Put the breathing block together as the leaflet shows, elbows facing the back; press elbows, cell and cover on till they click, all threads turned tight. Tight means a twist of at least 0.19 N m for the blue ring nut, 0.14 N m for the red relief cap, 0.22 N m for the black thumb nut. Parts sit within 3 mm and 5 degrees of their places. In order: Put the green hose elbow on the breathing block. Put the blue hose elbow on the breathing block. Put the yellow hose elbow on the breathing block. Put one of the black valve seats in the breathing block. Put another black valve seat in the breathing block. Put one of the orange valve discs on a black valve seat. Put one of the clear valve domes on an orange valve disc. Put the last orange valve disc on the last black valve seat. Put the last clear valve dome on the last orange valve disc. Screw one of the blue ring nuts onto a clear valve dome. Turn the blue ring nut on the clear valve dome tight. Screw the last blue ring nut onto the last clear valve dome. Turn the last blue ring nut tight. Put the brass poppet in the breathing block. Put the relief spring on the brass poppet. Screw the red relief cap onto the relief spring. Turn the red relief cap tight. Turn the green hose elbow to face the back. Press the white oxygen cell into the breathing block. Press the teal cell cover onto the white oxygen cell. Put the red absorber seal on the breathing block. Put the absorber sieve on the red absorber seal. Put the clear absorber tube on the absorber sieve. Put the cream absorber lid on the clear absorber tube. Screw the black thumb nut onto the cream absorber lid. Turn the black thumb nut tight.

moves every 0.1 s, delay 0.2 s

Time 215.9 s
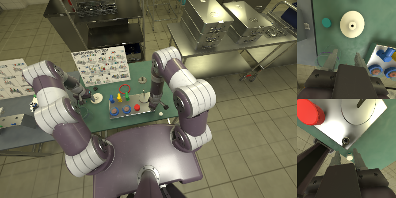C562 R512699336500600500554500584042e516572326 L389693348500600500598500519056e410577315

R523506491500536500500
R521506492500533500500
R516504493500526500500
R511502495500517500500
R507501496500510500500
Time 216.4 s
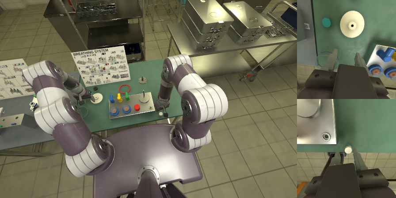C562 R523703331500600500594500533042e526576322 L389693348500600500598500519056e409577315

R504501498500506500500
hold
hold
hold
hold
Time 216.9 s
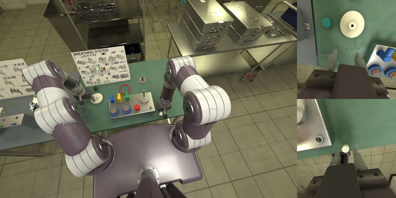C562 R526704331500600500598500519042e529577321 L389693348500600500598500519056e409577315

hold
R500503498500500500507
R500508497
R499515496
R498520496
R499522497
